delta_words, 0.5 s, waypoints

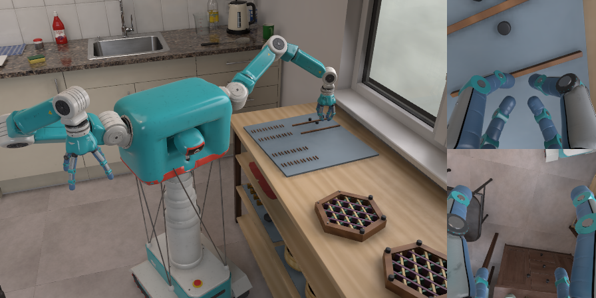R -401 630 957, 0 100 0, 95 0 -32, 126, tips 0 -73 123, 72 0 123, 0 72 123, -72 0 123. L 472 900 1798, 1 100 -1, 71 0 71, 26, tips 0 20 123, 19 0 124, 0 -19 123, -20 0 123. Base. Camera 974, -1 51 86, 100 3 0

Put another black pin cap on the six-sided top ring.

R right 0t500500500m500500500 L right 19 down 10 away 120 ccw 19 open 1t500500500i500500500m500501500r500500500 B500500500
